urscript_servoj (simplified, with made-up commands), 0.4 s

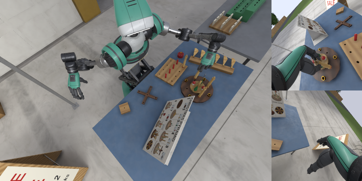R joints -52 30 130 137 -86 110 -155, 111 -508 1075, 0 0 -100, 67 -74 0, 96, tips 15 -12 123, 21 106 124, 4 106 125, -13 107 122, -28 104 102. L joints 65 41 -26 91 86 -97 -39, 548 202 948, -1 -1 -100, -27 96 -1, 13, tips 15 -31 124, 24 -59 125, 7 -61 125, -10 -43 56, -22 -42 51. Torso joints 179. Base. Camera 686 -471 1744, -41 24 -88, 70 70 -13
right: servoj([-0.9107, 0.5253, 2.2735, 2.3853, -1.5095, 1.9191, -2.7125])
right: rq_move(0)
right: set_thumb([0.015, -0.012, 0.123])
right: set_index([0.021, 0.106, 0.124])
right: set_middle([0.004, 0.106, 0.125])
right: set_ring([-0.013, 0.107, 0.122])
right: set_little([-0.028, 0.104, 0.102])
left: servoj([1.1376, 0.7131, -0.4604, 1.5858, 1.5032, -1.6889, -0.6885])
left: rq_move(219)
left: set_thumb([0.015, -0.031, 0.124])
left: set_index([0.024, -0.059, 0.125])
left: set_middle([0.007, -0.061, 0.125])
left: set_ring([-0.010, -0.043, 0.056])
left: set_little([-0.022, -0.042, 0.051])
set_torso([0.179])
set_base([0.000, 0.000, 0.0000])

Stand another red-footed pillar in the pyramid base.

left: servoj([1.1290, 0.7148, -0.4590, 1.5881, 1.4967, -1.6777, -0.7002])
left: rq_move(254)
left: set_thumb([0.016, -0.042, 0.121])
left: set_index([0.023, -0.054, 0.123])
left: set_middle([0.006, -0.057, 0.124])
left: set_ring([-0.010, -0.042, 0.056])
left: set_little([-0.021, -0.041, 0.052])
set_base([0.000, 0.000, -0.0001])
